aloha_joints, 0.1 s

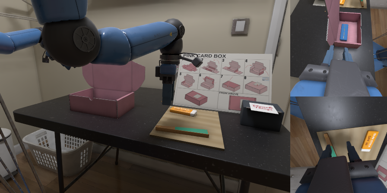R joints 22 3 102 0 -105 -117, 423 -354 104, 0 1 -100, 100 9 0, 51. L joints 17 14 90 50 -106 -97, 527 179 194, 11 -74 -66, -99 0 -16, 32. Torso joints 717. Base. Camera -117 -476 259, 90 35 -26, 36 -93 1
[0.296, 0.251, 1.569, 0.880, -1.849, -1.690, 0.34, 0.386, 0.045, 1.789, 0.007, -1.834, -2.045, 0.54, 0.717, 0.000, 0.000, 0.000]

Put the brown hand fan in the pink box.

[0.295, 0.252, 1.569, 0.879, -1.849, -1.690, 0.34, 0.537, 0.021, 1.778, 0.002, -1.798, -2.235, 0.54, 0.717, 0.000, 0.000, 0.001]
